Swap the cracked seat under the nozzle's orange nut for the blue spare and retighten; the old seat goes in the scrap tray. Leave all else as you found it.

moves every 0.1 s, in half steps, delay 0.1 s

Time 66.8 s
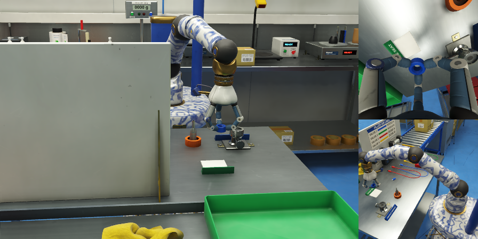C519 R539611554500600499580501560028t500476632i518510632m482511632e506533630

R549498593m516490488
R549498593
R547502587
R539516573
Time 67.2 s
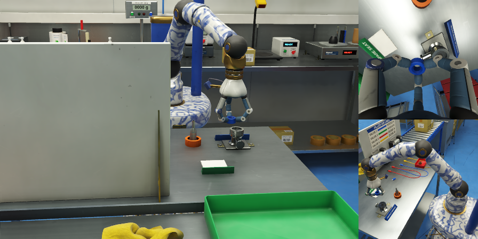C519 R550611574500600499580501560028t500476632i518510632m482511632e508523642

R529530553
R515534528
R505532509502500499500
R500526500
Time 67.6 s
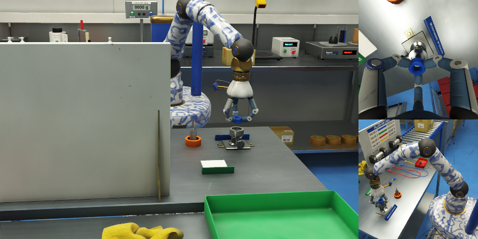C519 R555617584500600499580501560028t500476632i518510632m482511632e510522643

R500518500
R498510501
hold
hold
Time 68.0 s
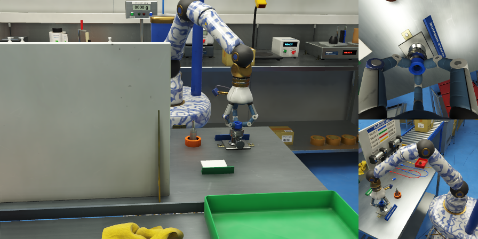C519 R555621584500600500580500560028t500476632i518510632m482511632e510523642

hold
R500500500
R500504500
R500508500t500512493i484491489m515489488
R500510500
